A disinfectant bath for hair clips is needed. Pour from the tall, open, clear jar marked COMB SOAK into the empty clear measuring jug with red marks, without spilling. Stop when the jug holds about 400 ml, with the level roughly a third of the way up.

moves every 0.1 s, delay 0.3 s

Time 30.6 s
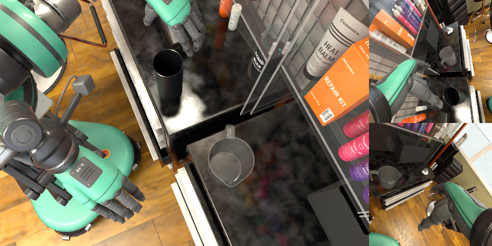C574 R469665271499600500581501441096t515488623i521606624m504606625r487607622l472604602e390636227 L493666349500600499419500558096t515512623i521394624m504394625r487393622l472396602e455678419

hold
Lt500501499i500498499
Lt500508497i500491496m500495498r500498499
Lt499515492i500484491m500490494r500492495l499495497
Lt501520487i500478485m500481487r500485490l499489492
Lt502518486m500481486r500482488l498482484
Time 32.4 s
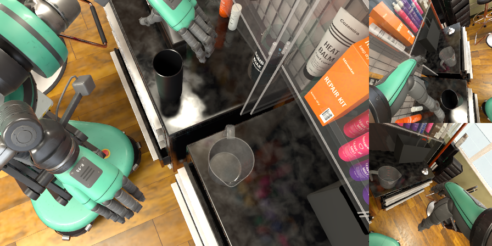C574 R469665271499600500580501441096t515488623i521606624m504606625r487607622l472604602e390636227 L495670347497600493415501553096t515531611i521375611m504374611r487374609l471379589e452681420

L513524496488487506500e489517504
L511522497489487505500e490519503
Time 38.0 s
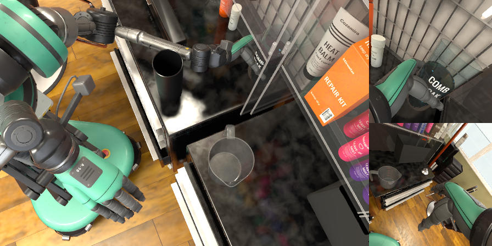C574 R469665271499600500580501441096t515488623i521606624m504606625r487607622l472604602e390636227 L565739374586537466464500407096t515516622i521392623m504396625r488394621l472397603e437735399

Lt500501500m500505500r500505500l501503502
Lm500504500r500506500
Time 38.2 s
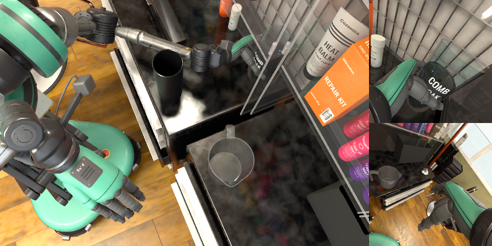C574 R469665271499600500580501441096t515488623i521606624m504606625r487607622l472604602e390636227 L565739374586537466464500407096t515515621i521394624m504399625r488398622l472397603e437735399

Lm500505500r500505500l500503501
Lm500505500r500505500l500504502
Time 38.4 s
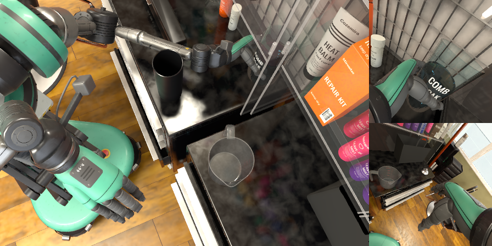C574 R469665271499600500580501441096t515488623i521606624m504606625r487607622l472604602e390636227 L565739374586537466464500407096t515516621i521394624m504403625r488401622l472399604e437735399

Lt500491503i500505502m500501500r500501500
Lt500473506i499514504m500505500r500502500
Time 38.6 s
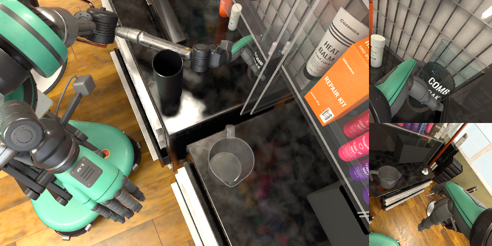C574 R469665271499600500580501441096t515488623i521606624m504606625r487607622l472604602e390636227 L565739374586537466464500407096t515518621i521394624m504404625r488404621l473401605e437735399

Lt501456504i499522504m500510499
Lt502451502i499525504m500514499r500505501
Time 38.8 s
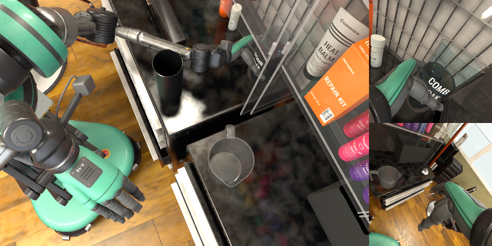C574 R469665271499600500580501441096t515488623i521606624m504606625r487607622l472604602e390636227 L565739374586537466464500407096t515517621i521395625m504405625r488406621l473405607e437735399

L501500501r500506501
Lm500514499r500508501
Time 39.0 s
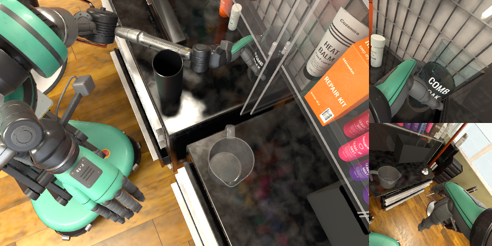C574 R469665271499600500580501441096t515488623i521606624m504606625r487607622l472604602e390636227 L565739373586537466464500407096t514515622i521397625m504405625r488405621l473405607e437735399

Lt501455501
hold
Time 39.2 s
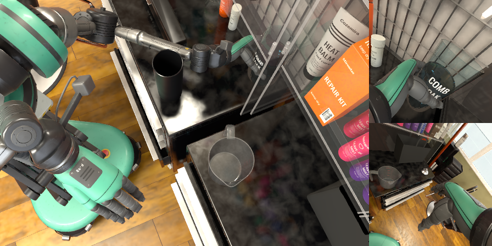C574 R469665271499600500580501441096t515488623i521606624m504606625r487607622l472604602e390636227 L565739373586537466464500407096t515513622i521396625m504405625r488405622l473405607e437735399

hold
L500497500
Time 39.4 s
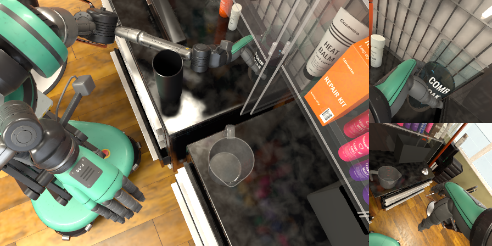C574 R469665271499600500580501441096t515488623i521606624m504606625r487607622l472604602e390636227 L565739374586537466464500407096t515513622i521396625m504405625r488405622l473405607e437735399

L500493500
L499486502500501500500
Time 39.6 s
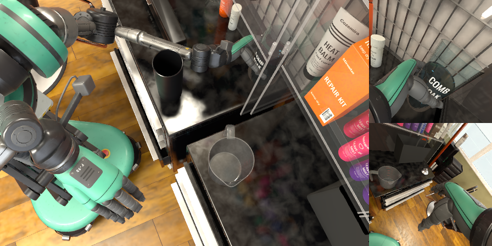C574 R469665271499600500580501441096t515488623i521606624m504606625r487607622l472604602e390636227 L565739374586537466464500407096t515513622i521396625m504405625r488406622l473405607e437735399

L496478504500502500500
L490473507500504499500
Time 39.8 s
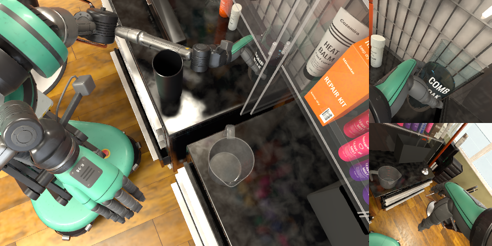C574 R469665271499600500580501441096t515488623i521606624m504606625r487607622l472604602e390636227 L565739374586538466464500407096t514513622i520396625m504405625r487405622l473405607e437735399

L485473509500505499500t508456502m501515499
L481473512500506500500e485487522
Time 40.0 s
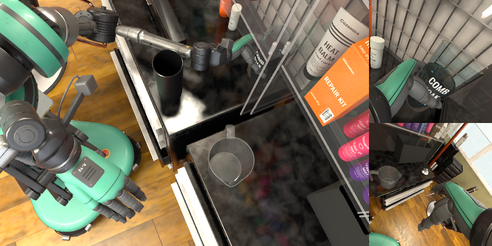C574 R470665271499600500580501441096t515488623i521606624m504606625r487607622l472604602e390636227 L565737374586538466463500407096t511512622i520396625m503405625r487405622l473405607e437735399

L480475512500508500500e481485524
L478478510500510499500e477484523
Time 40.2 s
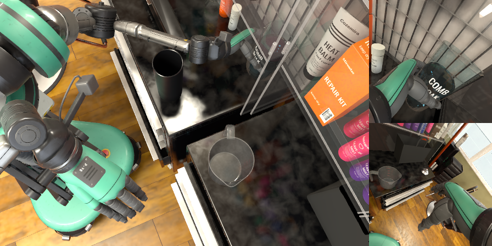C574 R470665271499600500580501441096t515488623i521606624m504606625r487607622l472604602e390636227 L563733376585538463460500408096t510512622i520396625m503404625r487404622l473405607e436733402

L474480508500512499500e473483522
L471480502499514500500t508456502i500526504e472481521
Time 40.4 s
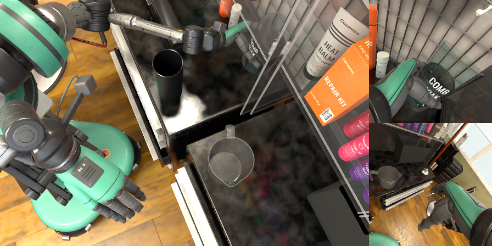C574 R469665271499600500580501441096t515488623i521606624m504606625r487607622l472604602e390636227 L558727379582538457454500411096t511513622i520396625m503405625r487405622l473405607e430729409

L471481495499514500500e474479520
L472483485500515499500e479479517
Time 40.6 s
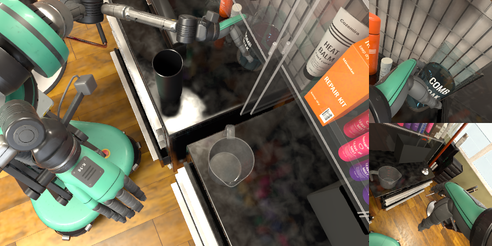C574 R469665271499600500580501441096t515488623i521606624m504606625r487607622l472604602e390636227 L554724380579538452448500414096t511513622i520396625m503405625r487405622l473405607e428728411

L474485477500515499500e484480514
R498499499 L477486469500515500500e492480512
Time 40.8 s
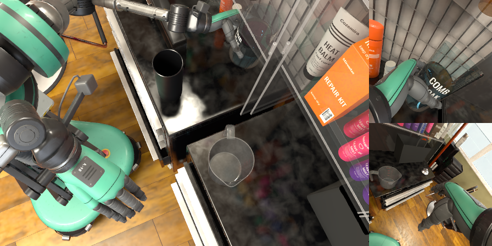C574 R469665271499600500580501441096t515488623i521606624m504606625r487607622l472604602e390636227 L548721380573538444439499421096t512513622i520396625m503405625r487405622l473405607e421724416

L479486463500515501500e498481511
L480488461500514503500e506480510
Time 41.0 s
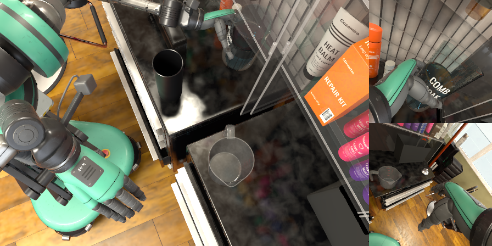C574 R469665271499600500580501441096t515488623i521606624m504606625r487607622l472604602e390636227 L542719376567538436431500428096t513513622i520396625m503405625r487405622l473405607e416719420

L482489463501513506500e511484507
L484492465502512508500e515489504
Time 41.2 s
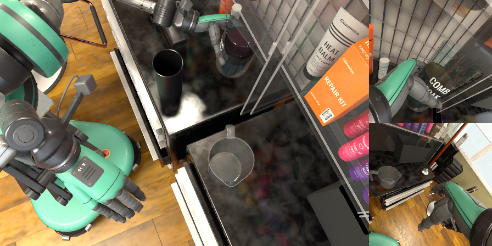C574 R469665271499600500580501441096t515488623i521606624m504606625r487607622l472604602e390636227 L537716368559538429423500436096t513513622i520396625m503405625r487405622l473405607e414715422

L485493468503511510500e519494501
L485495470503510512500e522496499
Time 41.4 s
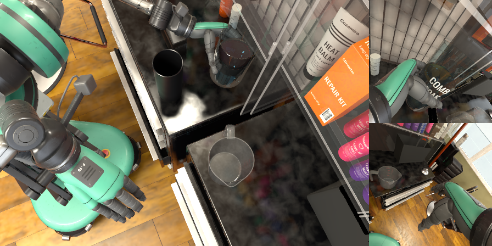C574 R469665271499600500580501441096t515488623i521606624m504606625r487607622l472604602e390636227 L532714357547541422415497447096t513513622i520396625m503405625r487405622l473405607e416710425

L485494470503509512500e524491500
L484495470503508512500e525486501
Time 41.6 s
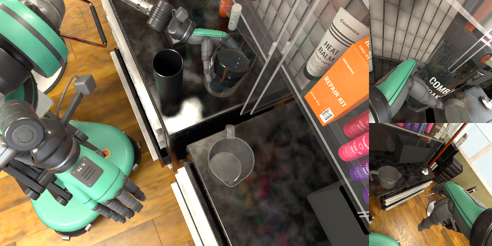C574 R469665271499600500580501441096t515488623i521606624m504606625r487607622l472604602e390636227 L530714352540544420412493452096t513513622i520396625m503405625r487405622l473405607e418709425

L483497469503508512500e527484500
L482497468502508512500t507457502e528483498
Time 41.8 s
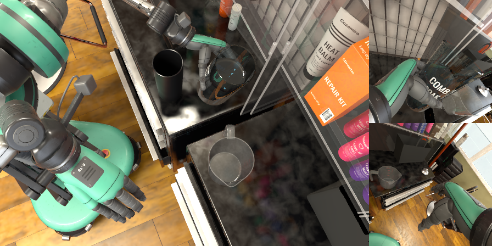C574 R469665271499600500580501441096t515488623i521606624m504606625r487607622l472604602e390636227 L526714345530549418410486459096t513513622i520396625m503405625r487405622l473405607e423708425

L480498467501508513500
L478500467501508513500
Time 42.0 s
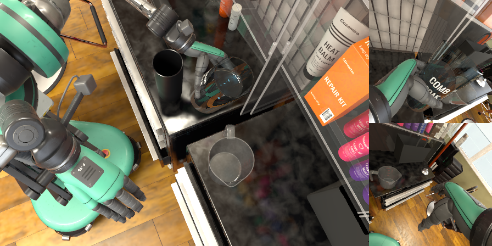C574 R469665271499600500580501441096t515488623i521606624m504606625r487607622l472604602e390636227 L523714338520553418409478464096t513513622i520396625m503405625r487405622l473405607e428705425

L477502468501508513500
L477503470500508512500
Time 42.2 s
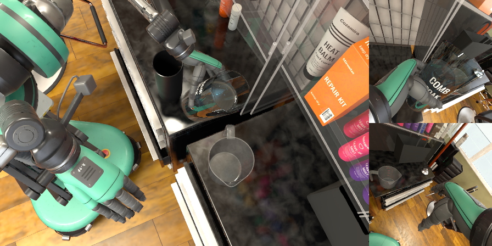C574 R469665271499600500580501441096t515488623i521606624m504606625r487607622l472604602e390636227 L517714328507556418410468470096t514513622i520396625m503405625r487405622l473405607e437700424

L476504473499508511500
L478505478498507510500
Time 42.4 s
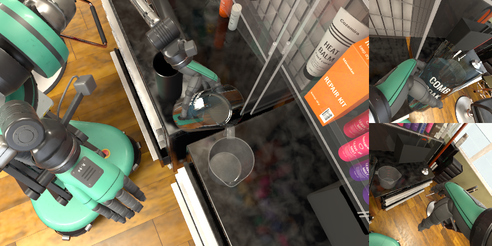C574 R469665271499600500580501441096t515488623i521606624m504606625r487607622l472604602e390636227 L513715323499557418411462474096t515513622i520396625m503405625r487405622l473405607e440698424

L481504483498506508500t504458502
L484504487498505506500
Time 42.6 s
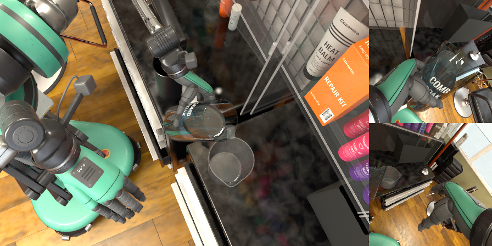C574 R469665271499600500580501441096t515488623i521606624m504606625r487607622l472604602e390636227 L508717316489556418414454480096t515513622i520396625m503405625r487405622l473405607e446695422

L487503491499504505500
L491501494499503503500
